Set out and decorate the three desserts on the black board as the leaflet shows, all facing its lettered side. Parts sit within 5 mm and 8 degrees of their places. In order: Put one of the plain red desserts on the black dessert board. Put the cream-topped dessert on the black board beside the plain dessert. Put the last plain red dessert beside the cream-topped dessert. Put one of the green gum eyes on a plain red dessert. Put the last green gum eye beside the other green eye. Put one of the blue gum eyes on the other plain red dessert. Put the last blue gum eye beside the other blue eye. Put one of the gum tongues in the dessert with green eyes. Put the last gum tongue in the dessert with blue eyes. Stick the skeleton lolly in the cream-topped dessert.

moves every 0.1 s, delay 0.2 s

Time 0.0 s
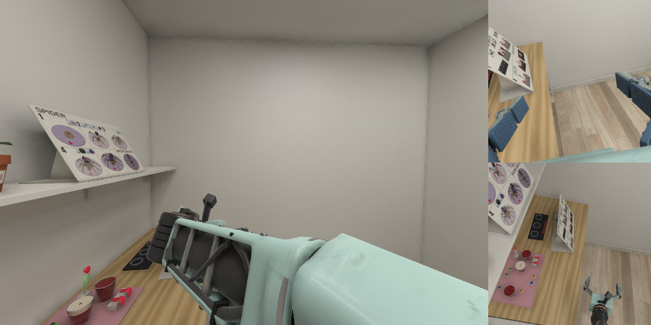C502 R482564377512543589598483495138e531524249 E465502

hold
E500492
E519489
E551491
E588496
E619499
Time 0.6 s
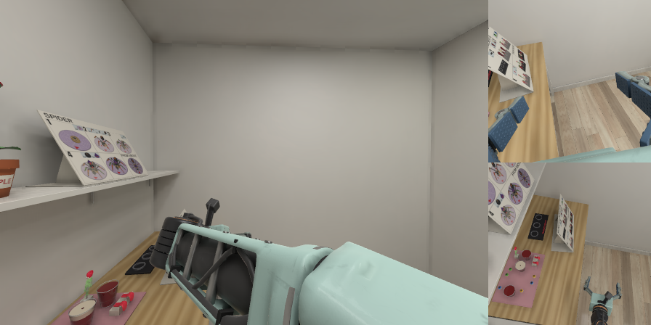C501 R493565379518543588598483488138e532525247 E469500

E639500
E611539
E567582
E527609
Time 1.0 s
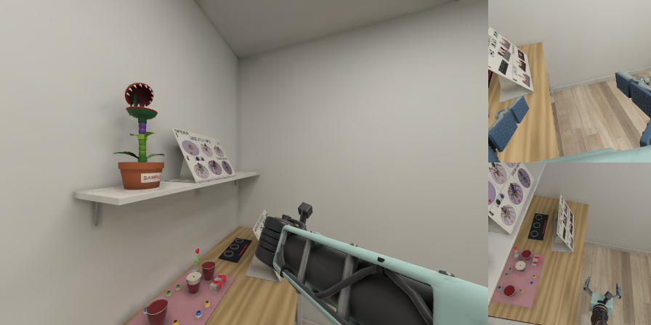C505 R574563359563543565576483437138e537523227 E502504

E508604
E502579
E501547
hold
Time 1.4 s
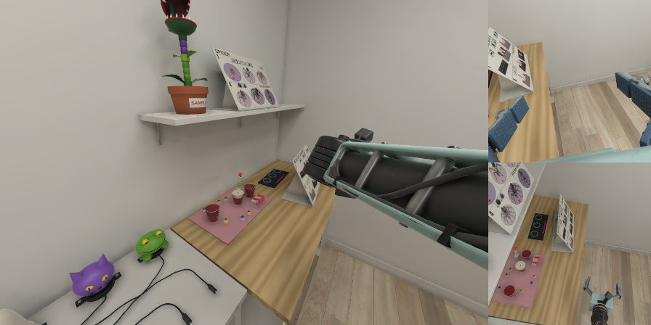C529 R581554354566543561572483433138e537514224 E505528

hold
hold
hold
hold
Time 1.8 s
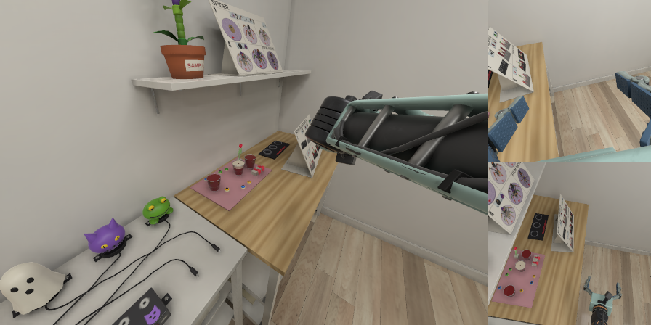C531 R582553354566543561572483433138e537513224 E505531

hold
R500499500
R500495500e500495500
R500489500e500488500
R500482500e500482500
R500476500e500480500
R500474500e500479499
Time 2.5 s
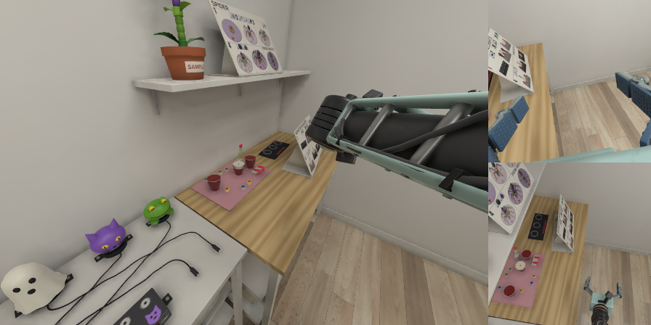C531 R582552354566543561572483433138e537513224 E505531

R500476500e501479500
R500479500e500479500
R500480500e500480500
R500481500e500480500
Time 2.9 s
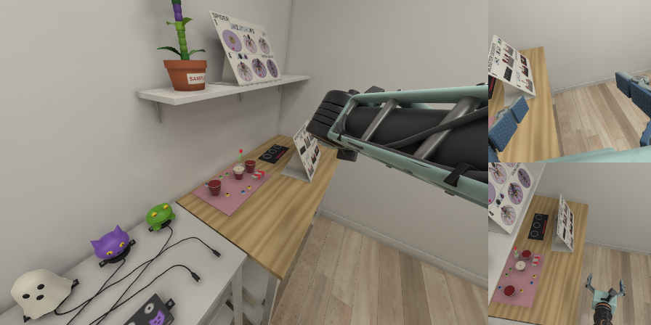C531 R582551354566544561572483433138e537513224 E505531

R500480500e500479500
R500480500e500479500
R500481500e500479500
R500486500e499479501
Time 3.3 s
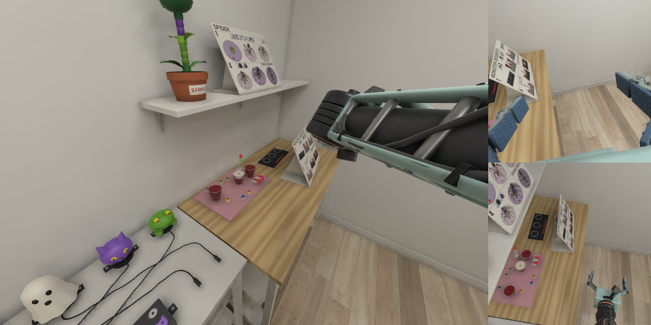C531 R581551354566544561572483433138e537513224 E505531

Re499487501
R500499500
hold
hold
